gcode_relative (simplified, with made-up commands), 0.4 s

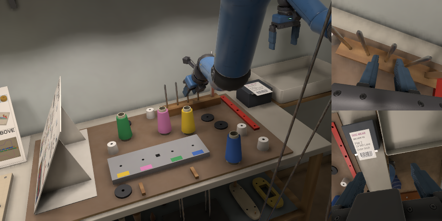R 578 -251 271, 0 0 -100, 0 -100 0, 94. L 663 139 110, 63 12 -77, 18 -98 0, 33. Base. Camera -410 529 694, 84 -21 -51, -30 -95 -10

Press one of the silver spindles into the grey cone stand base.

T2 G91 G1 X6.3 Y0.4 Z-7.3
